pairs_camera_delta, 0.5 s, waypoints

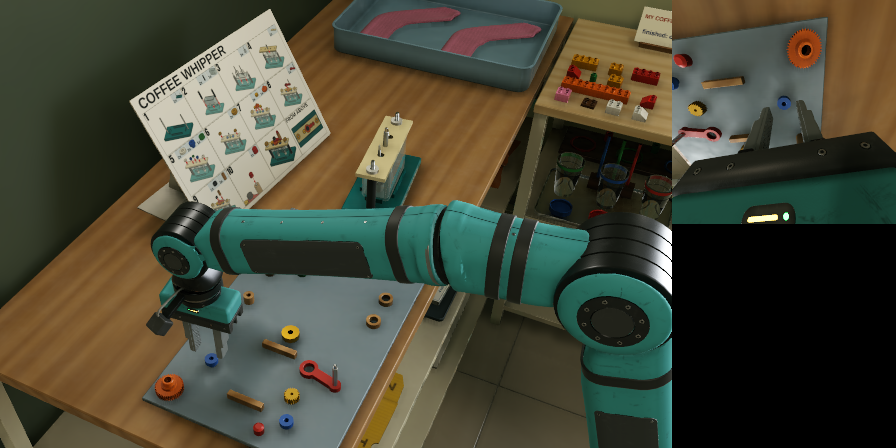R -198 189 1172, 0 75 67, -95 -21 24, 34. Camera 980, 1 -75 -67

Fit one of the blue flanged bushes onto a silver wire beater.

position x=+0 y=+22 z=+20 rotation rx=+0.0 ry=-0.1 rz=+0.1
